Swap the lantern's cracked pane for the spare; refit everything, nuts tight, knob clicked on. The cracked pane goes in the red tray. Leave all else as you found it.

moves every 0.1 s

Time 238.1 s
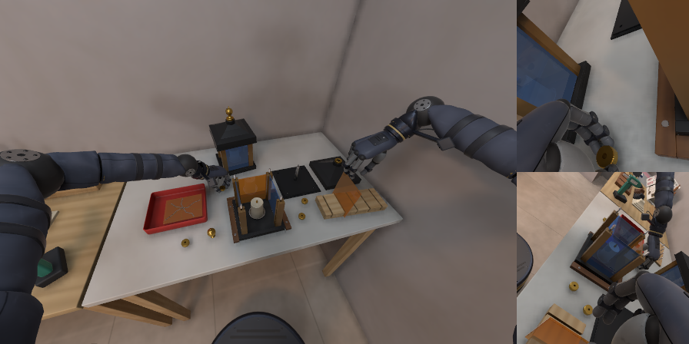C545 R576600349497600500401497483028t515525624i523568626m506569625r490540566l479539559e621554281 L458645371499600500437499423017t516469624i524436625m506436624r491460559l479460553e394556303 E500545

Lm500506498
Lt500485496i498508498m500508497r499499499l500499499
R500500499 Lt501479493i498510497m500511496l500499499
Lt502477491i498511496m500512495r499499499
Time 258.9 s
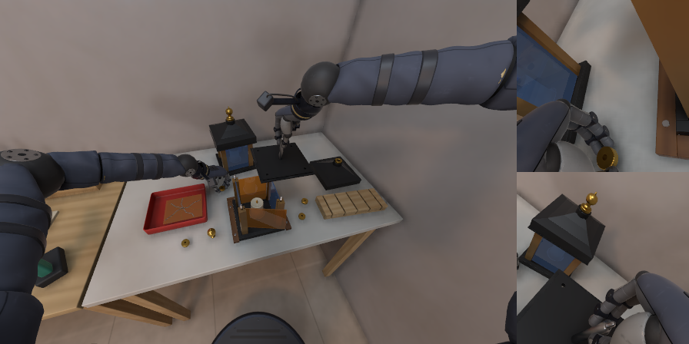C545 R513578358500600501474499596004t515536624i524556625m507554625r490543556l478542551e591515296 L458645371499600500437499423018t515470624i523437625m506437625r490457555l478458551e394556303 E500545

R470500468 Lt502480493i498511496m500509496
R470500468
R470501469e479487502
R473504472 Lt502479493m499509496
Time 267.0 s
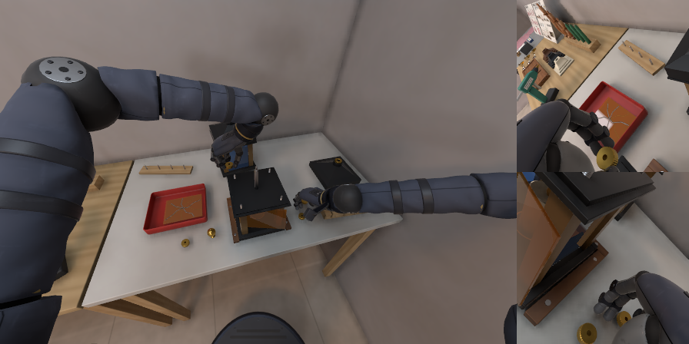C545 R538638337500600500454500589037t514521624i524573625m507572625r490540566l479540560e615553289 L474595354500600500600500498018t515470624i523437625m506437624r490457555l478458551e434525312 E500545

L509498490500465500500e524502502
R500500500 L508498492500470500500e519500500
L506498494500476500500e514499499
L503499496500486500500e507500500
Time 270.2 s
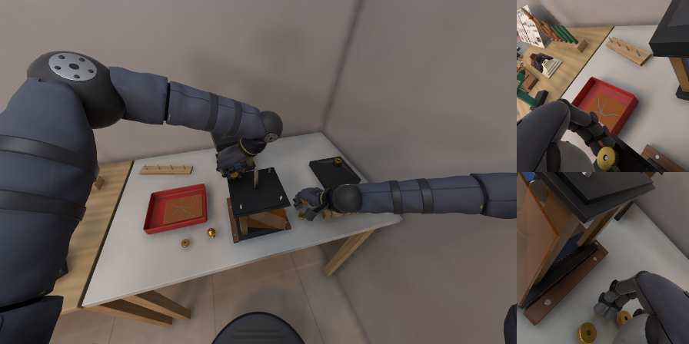C545 R538638337500600500454500589037t514521624i524573625m507572625r490540566l479540560e615553289 L477603350500600500598500481018t516470624i524438624m506438624r490457555l478458551e435523311 E500545

L499500500500553500500
L499500500500553500500
L499499500500553500500
L499500500500553499500e454500485
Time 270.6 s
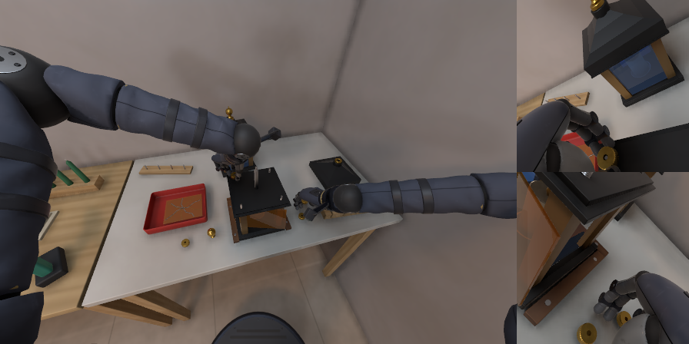C545 R538638337500600500454500589037t514521624i524573625m507572625r490540566l479540560e615553289 L477603350500600499548500412018t516470624i524437624m506438624r490457555l478458551e418522308 E500545

L499500500500554499500
L499499500501554499500e455506481
L500500500501552499500
L500500500500545499500t499483494m500506497
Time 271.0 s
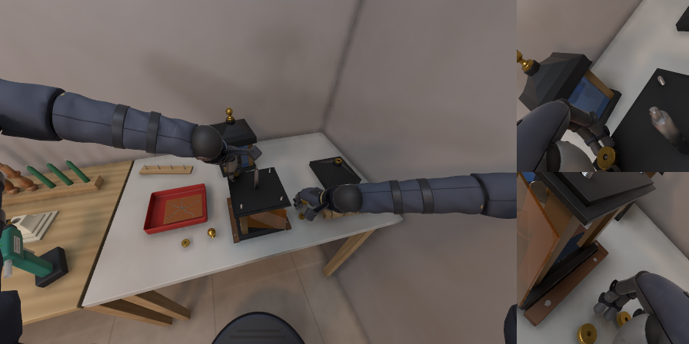C545 R538638337500600500454500589037t514521624i524573625m507572625r490540566l479540560e616553289 L477603350500600500473500404017t516470624i524437624m506437625r490457555l478458551e400524300 E500545

L499500500500539499500e481504489
L500500500500535499500
L500499500500533499500t500480493i498511496m500510496e487515497
L500499500500532499500t501477492i498513496m500511496e484533501
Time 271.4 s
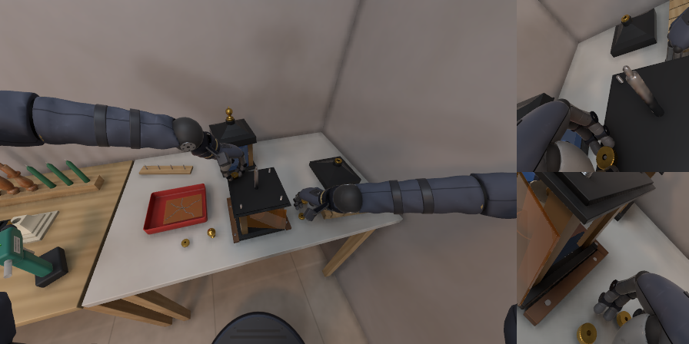C545 R538638337500600500455500589037t514521624i524573625m507572625r490540566l479540560e615553289 L477603350500600499432499427017t515469624i524437624m506437624r490457555l478458551e393527297 E500545

L500499501501532499500t502476491m500512495e485545504
L500499500501535499500e492550507
L500499500500539500500t502477492i497511496m500510496e502554511
L500500500500543500500t501480493i498510496m500509496
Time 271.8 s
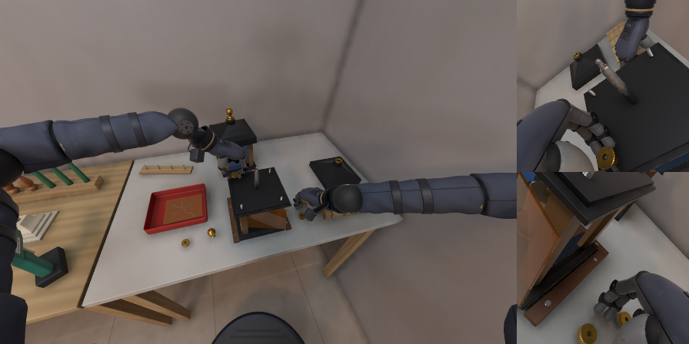C545 R538638337500600500454500589037t514521624i524573625m507572625r490540566l479540560e616553289 L477603350500600499403500475017t515469624i524438624m506437624r490457555l478458551e390548300 E500545

L500500500500548500500t501482494i498509497m500508497
L500499500501552500500t501484495i499508497m500507497
L500499500501553499500t501485496i498508498
L501500499500553500500t501486496i498507498m500506498
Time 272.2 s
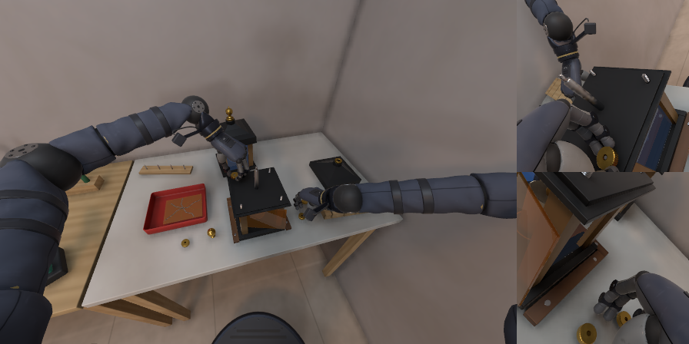C545 R538638337500600500455500589037t514521624i524573625m507572625r490540566l479540560e616553288 L477603350500600500407500537018t515470624i524437624m506437625r490457555l478458551e403557308 E500545

L501500499500553500500e550495521
L500499499501553501500
L500499499501553501500t501486496i499506498m500505498e550491514
L500500499501554501500e546484509
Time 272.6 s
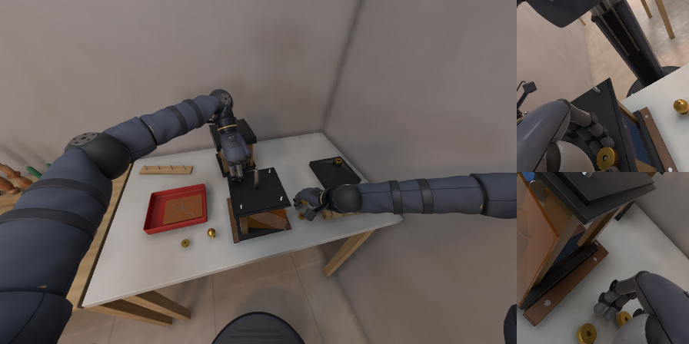C545 R538639337500600500454500589037t514521624i524573625m507572625r490540566l479540560e615553288 L477604350502600500468501595018t515470624i523437625m506437625r490457555l478458551e423555315 E500545

L500499499501554501500e542477506
L500499499501549502500t500490498i500504499m500503499e534472501
L500500499501530502500t500497500i500501500m500501500
Lt499501500i500499500m500499500
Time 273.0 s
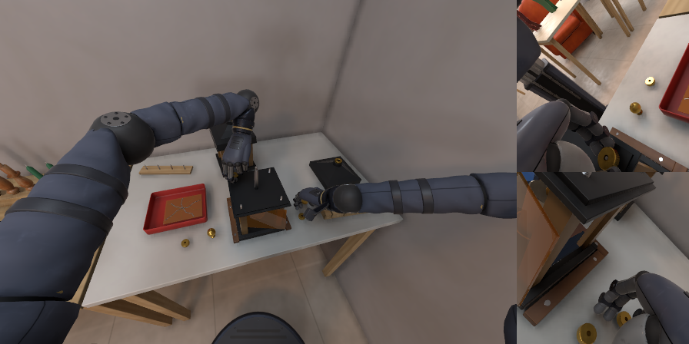C545 R538638337500600500454500589037t514521624i524573625m507572625r490540566l479540560e615553288 L477603350501600499530500595019t516471625i523437625m506438624r490457555l478458551e436546317 E500545

Lt499502500i499498500m500497500
Lt498503499i499497500m500496500
Lt499503499i500496500m500495500
Li500498500m500497500
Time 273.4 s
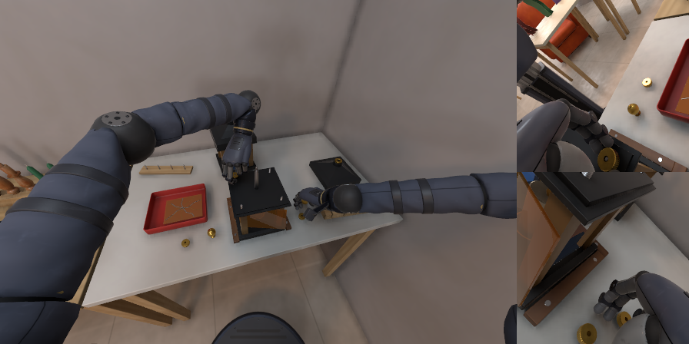C545 R538638337500600500454500589037t514521624i524573625m507572625r490540566l479540560e616553289 L477603350501600499533500594026t516475624i523434625m506434625r490457555l478458551e437546317 E500545

Li500499500m500498500r500501502l500501501
L499500501500495500500i500499500m500498500r500502506l501503503
L499500500500476500500i501498500r500501504l500501504e489502500
L499500500500458500500m500499501r500502504l500501503
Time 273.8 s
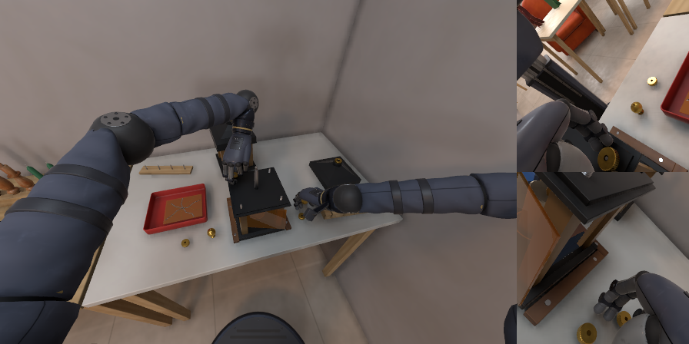C545 R538638337500600500454500589037t514521624i524573625m507572625r490540566l479540560e615553289 L477603350500600500519500598030t515476624i523432625m506431625r490459560l478460554e435547317 E500545

L499500500500449500500r500501505l500501505e465501496
L499500500500447500500i500499501
L499500500500446500500l501500504
L500499499500446499500r500500502l501500502e448495484
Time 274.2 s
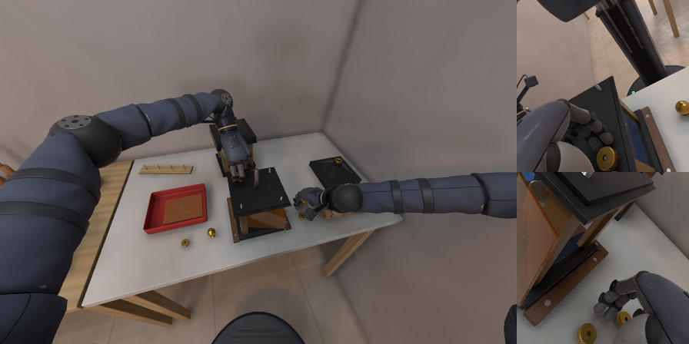C545 R538638337500600500454500589037t514521624i524573625m507572625r490540566l479540560e616552288 L477603350499600500446499584031t515476624i524430626m506430625r490460565l478461559e418547314 E500545

L500499499500447499500
L499499500500447499500e453487477
L500500499500447499500
L500499499501448499500
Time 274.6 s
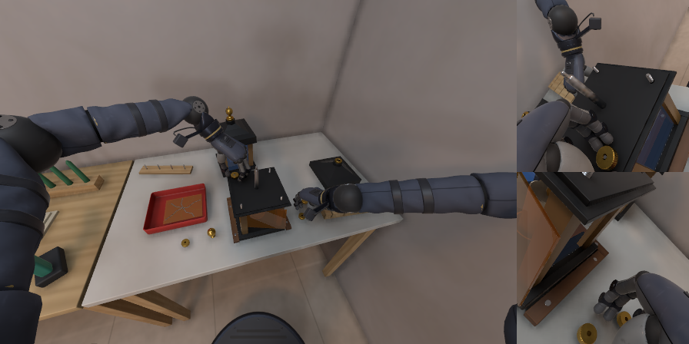C545 R538638337500600500454500589037t514521624i524573625m507572625r490540566l479540560e616552289 L477603350499600499403499523031t515476624i524430626m506430625r490460566l479461560e399542305 E500545

L500499499501452499500e478471479
L500499499501456499500
L501499500500463499500
L501499499500472499500e512461492
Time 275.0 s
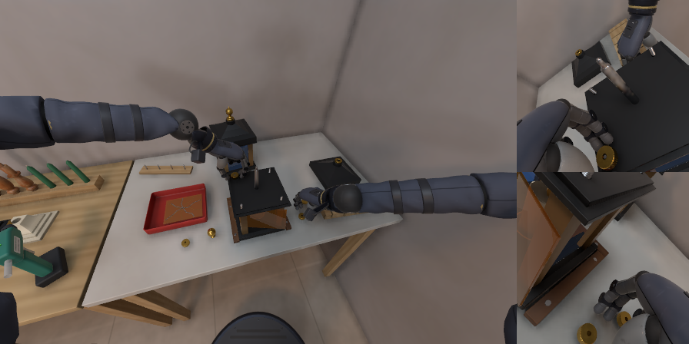C545 R538638337500600500454500589037t514521624i524573625m507572625r490540566l479540560e616553289 L477603350500600500408500460031t515476624i524430626m506430625r490460566l479461560e394528298 E500545

L501500500500478500500
L500500500500480500500
L500500500500480500500
L500499499500479501500e536462493
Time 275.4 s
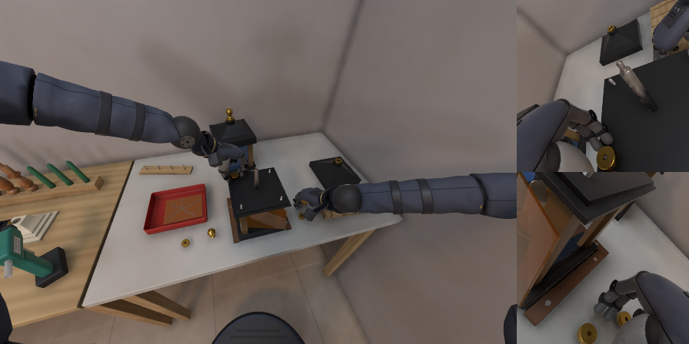C545 R538639337500600500454500589037t514521624i524573625m507572625r490540566l479540560e616553289 L477604350501600500425500434031t515476624i524430626m506430625r490460566l479461560e405511296 E500545

L500499499500480501500e524478496
L500500499500480500500e506496500
L499501501500480500500e494508504
L499500501500480500500e490515506
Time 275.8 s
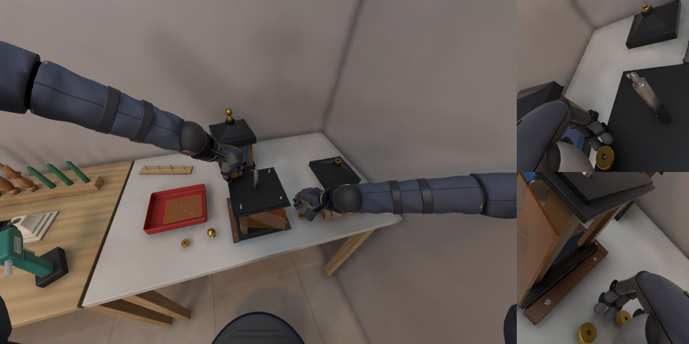C545 R538638337500600500454500589037t514521624i524573625m507572625r490540566l479540560e615553289 L477604350500600500447500415031t515476624i524430626m506430625r490460566l479461560e409507295 E500545

L500499501500480500500e490517507
L501500500500470500500e493523512
L501500500500457500500e504528519
L500500500500449500500
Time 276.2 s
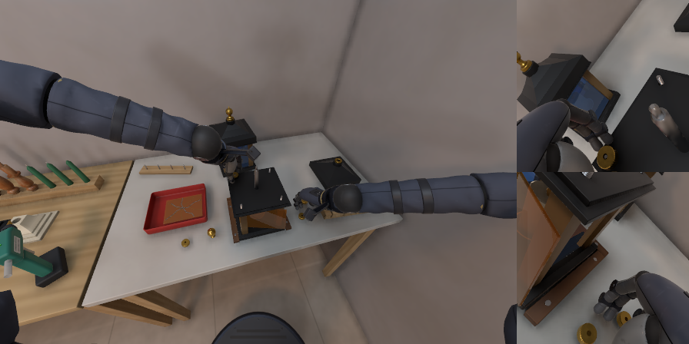C545 R538638337500600500454500589037t514521624i524573625m507572625r490540566l479540560e616552289 L477603350500600500490500401031t515476624i524430626m506430625r490460566l479461560e407517300 E500545

L500500500500447500500
L501500500500447501500
L502500500500447501500
L501501499499447500500e538516516
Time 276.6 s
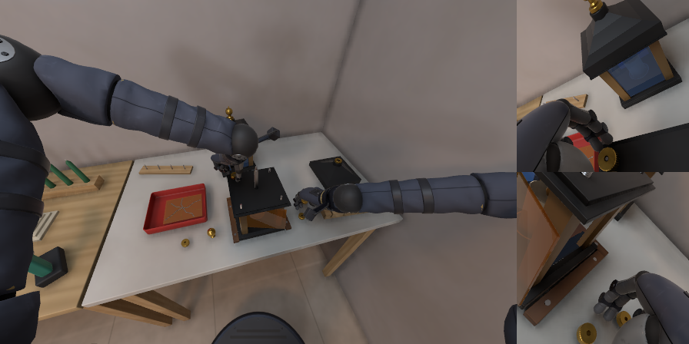C545 R538638337500600500455500589037t514521624i524573625m507572625r490540566l479540560e615552289 L477603350501600501563500422031t515476624i524430626m506430625r490460566l479461560e423519308 E500545

L500501499499447500500
L500501499499447500500
L500500500499447501500t500499501i500504500m500503500e531513508
L500500500499447501500t500496501i500506500m500505500
